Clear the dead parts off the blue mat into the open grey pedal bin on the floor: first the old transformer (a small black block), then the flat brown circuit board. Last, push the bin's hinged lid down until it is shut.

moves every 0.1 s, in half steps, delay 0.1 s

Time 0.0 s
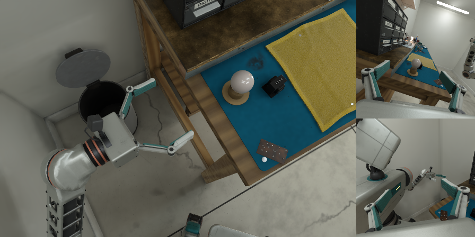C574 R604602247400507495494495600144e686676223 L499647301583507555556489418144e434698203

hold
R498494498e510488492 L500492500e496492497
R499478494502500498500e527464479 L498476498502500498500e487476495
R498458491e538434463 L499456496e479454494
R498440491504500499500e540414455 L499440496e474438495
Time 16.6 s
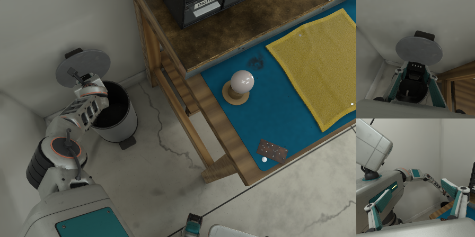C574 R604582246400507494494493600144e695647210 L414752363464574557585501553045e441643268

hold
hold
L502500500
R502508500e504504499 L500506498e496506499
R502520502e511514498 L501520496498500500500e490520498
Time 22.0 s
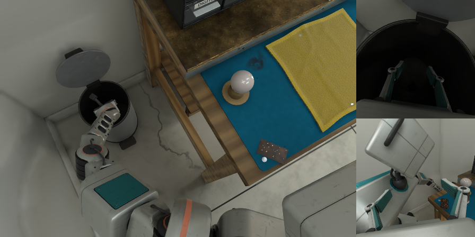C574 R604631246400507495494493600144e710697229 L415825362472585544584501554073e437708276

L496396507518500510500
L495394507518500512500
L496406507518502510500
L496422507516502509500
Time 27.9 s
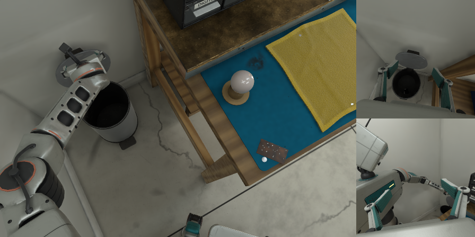C574 R604554246400507495494493600144e701611201 L425711364464573559585501552106e432622252

L584386478505504505500
R500500500 L583388472505504503500
L582392465505504503500
L583394461505504503500
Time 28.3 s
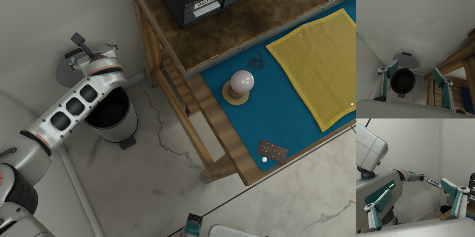C574 R604554246400507494494493600144e701611201 L439691360463569562587501550106e425616249

L586398458505506503500
L589400454505508503500
L592406449505508503500
L595412443504510501500
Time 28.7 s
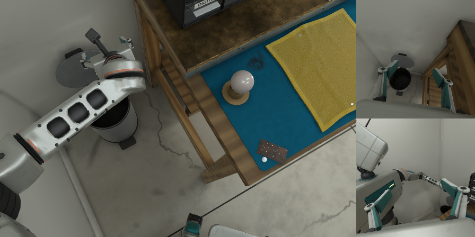C574 R604554246400507494494493600144e701611201 L453673353465566566589501546106e422611248

L598420438504512501500
L601426434504514501500
L605438431504516501500
L610448428502518498500e513502515
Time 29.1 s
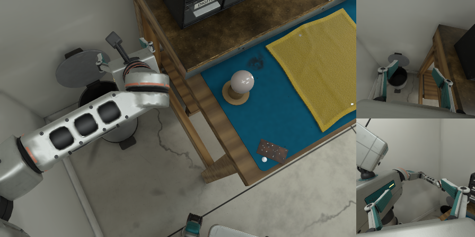C574 R604554246400508495494493600144e701611201 L470659342469564571592500540106e422610248

L613460424502520498500
L616470421502520498500
L618482419502522498500
L618492419500522498500
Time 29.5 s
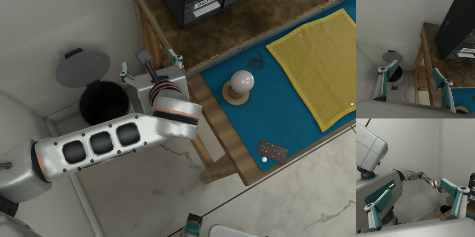C574 R604554246400508495494493600144e701611201 L489652329478562575596499529106e425613251

L618500419500524500500
L618506419500522500500
L618512419500522500500
L618518419498522500500
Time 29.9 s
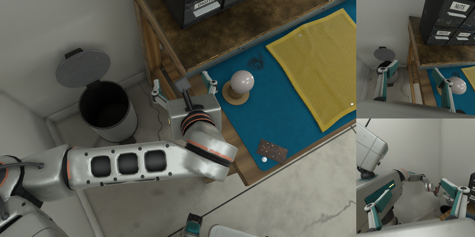C574 R604554246400508495494493600144e701611201 L509652315489562578599498516106e435622255

L617524421498524500500
L617528423498524500500
L617532423498524500500e588562509
L617534423498524500500e591558506
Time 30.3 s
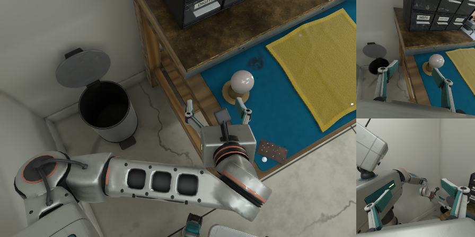C574 R604554246400508495494493600144e701611201 L529656302499563578600498502106e449633258

L617536425500524500500e591552504
L616540427500526502500e587544503
L614546431498528502500e580532506
L610550436498532502500e569516512
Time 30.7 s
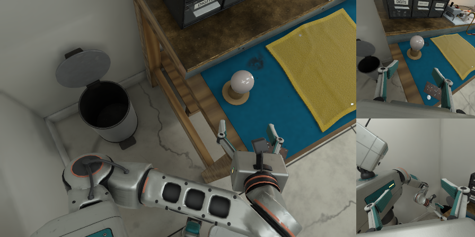C574 R604554246400508495494493600144e701611201 L550663289510563577599499488106e465642258

L596552448498534502500e547494521
L579550463498534502500
L551542481498530502500
L527532497498524500500
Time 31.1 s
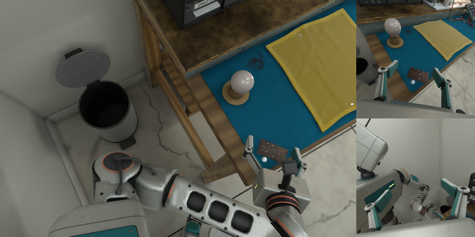C574 R604554246400508495494493600144e701611201 L566671280523564573595500470106e472640262

L507518504500516500500
L501508504
hold
hold
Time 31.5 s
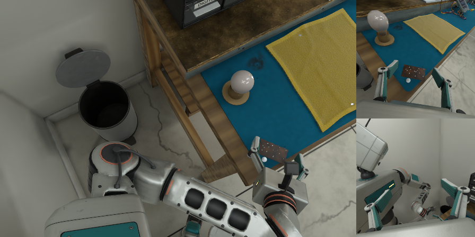C574 R604554246400508495494493600144e701611201 L568674280530564571592501461106e470637264

hold
L498500500498500500493
L500504500
L502508498
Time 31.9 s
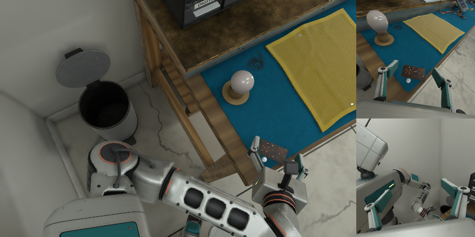C574 R604554246400508495494493600144e701611201 L568675280530564571592500461103e469637264

L505512497500502500500
L503514495
L503514496
L500514498
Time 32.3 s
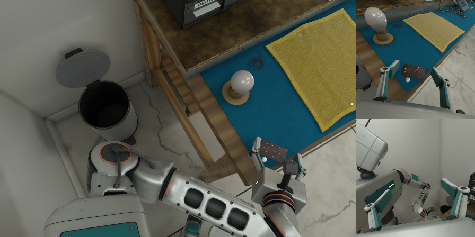C574 R604554246400508495494493600144e701611201 L568676280530564570592500460099e470637264

L500514500498500500500
L500514500
L500514500
L500514500
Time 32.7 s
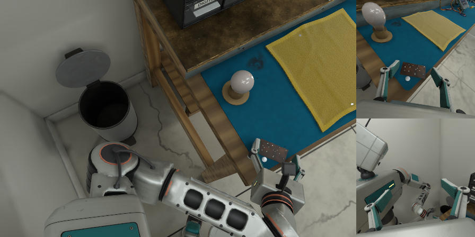C574 R604554246400508495494493600144e701611201 L568679280530565570592500460099e469637263

L500514500
L500514500
L500500500
hold
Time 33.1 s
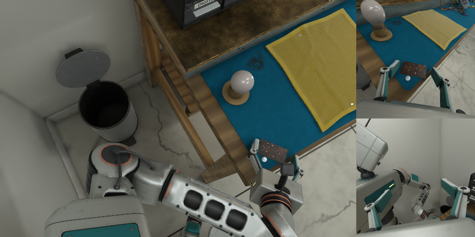C574 R604554246400508495494493600144e701611201 L568680280530564571592501460099e470638263

hold
hold
hold
hold
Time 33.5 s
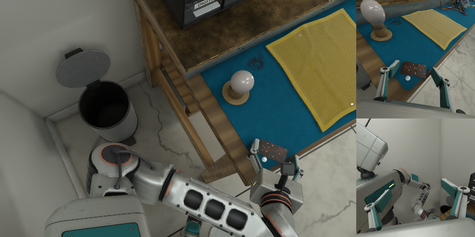C574 R604554246400508495494493600144e701611201 L568680280530565570592500460099e469638263

L500500500500500498460
L500500500500500498460
L500500500500500500460
L502502498500500500460
L502504498498500500460
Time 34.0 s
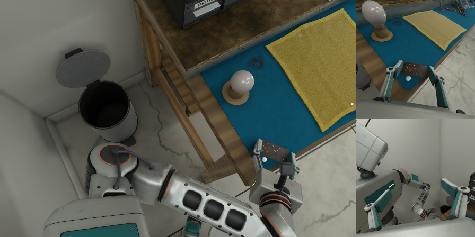C574 R604554246400508495494493600144e701611201 L568680280530564570592500460079e469638263

L502504498498500500490
L502504498498500500490
L502504498500502500490
hold
hold
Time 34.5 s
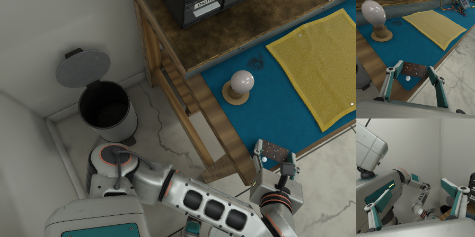C574 R604554246400508495494493600144e701611201 L568680280530564570592500460079e469638263

L502504498498500500500
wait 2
L500500500
L496480499500494498500
L487456504503486496500
L464428519507478495500
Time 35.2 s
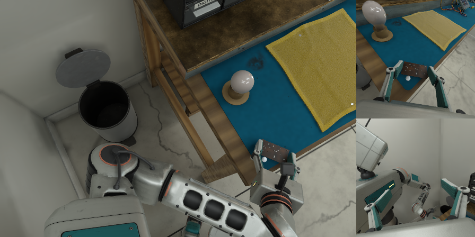C574 R604554246400508495494493600144e701611201 L568677280529564571593499463079e469639263

L438418537509474496500
L411422556511472498500
L399432568511472498500
L392444574508474500500e425460499
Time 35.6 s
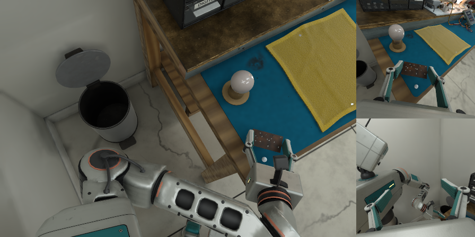C574 R604554246400508495494493600144e701611201 L555664288519560578597498477079e463638261

L391452578506474499500e418448502
L388460580506476499500
L388468582504476499500
L386472581504476501500
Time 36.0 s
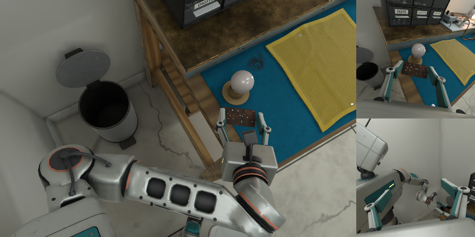C574 R604554246400507495494493600144e701611201 L536656301508557582600498491079e448628260

L386476583504476501500
L384482583504476501500
L384486583502476500500
L384494581500476500500
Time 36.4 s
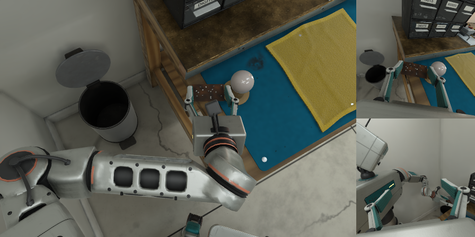C574 R604554246400507495494493600144e701611201 L516653315496555583600498506079e434618257

L384500581500476502500
L384508581500474502500
L382514581500474502500e463462480
L383522579498474502500
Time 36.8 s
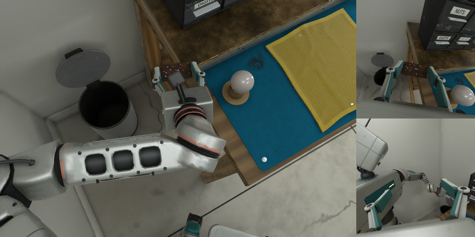C574 R604554246400508495494493600144e701611201 L496654330483556581598499520079e426611253

L381528574498476502500
L384536571496476501500
L383542567496478501500
L386552563494480501500
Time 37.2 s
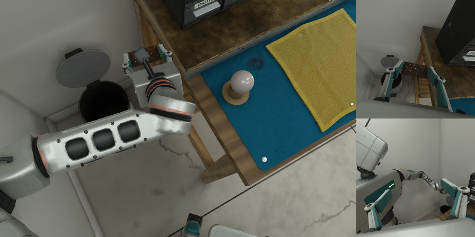C574 R604554246400508495494493600144e701611201 L476659342472558577594501534079e423608250

L385558557494482501500
L386566551494482499500
L387570547494484499500
L390576541492486498500
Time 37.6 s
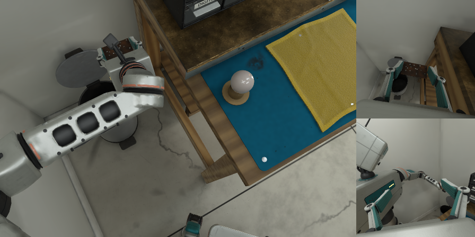C574 R604554246400508495494493600144e701611201 L456670352463560571590502544079e422608249

L391580538493490496500
L394586532493492496500
L397592528493492496500
L402598523493494495500
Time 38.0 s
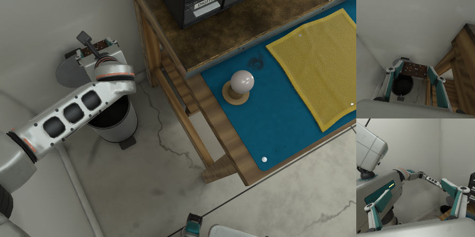C574 R604554246400508495494493600144e701611201 L438684358460564566587503550079e422610249

L406602522491494494500e522522514
L413608517491496492500
L422612513489496492500
L439612510489498492500
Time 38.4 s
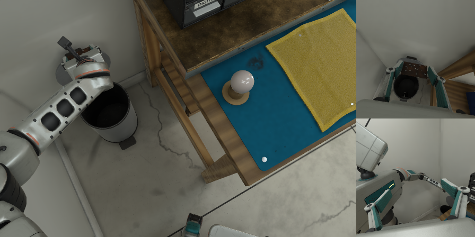C574 R604554246400508495494493600144e701611201 L422702362461569561585502553079e427615251

L454608505489498492500
L475594501491500492500
L490576498493500493500
L500548498
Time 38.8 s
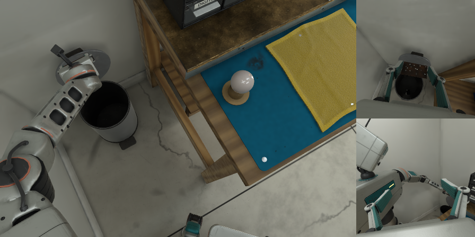C574 R604554246400508495494493600144e701611201 L415720362464574556585500553079e436623255

L502524498
hold
hold
hold
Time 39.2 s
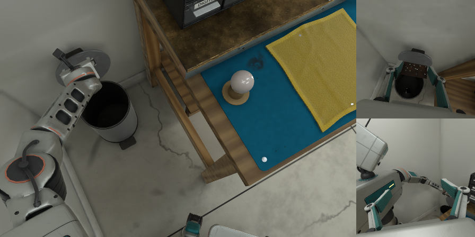C574 R604554246400508495494493600144e701611201 L415721362465575556585500553079e438624256

hold
R500504500 L500504500
R500512500e500510498 L500512500e502514498
R500522500e500522498 L500522500e500526498
R500534500e500534500 L500534500e499538496
R500542502e502542502 L500544500e496548497
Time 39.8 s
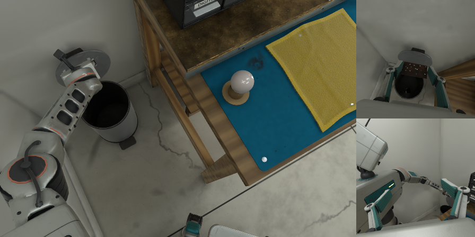C574 R604557246400508495494493600144e701614201 L416724362465575556585500553079e438628256

R500552502e502552502 L498554498e496556497
R502562502e502560500 L498564498e500564498
R502568502e502566498 L498570498e504566499
R502564502e504562501 L500566498e502564500
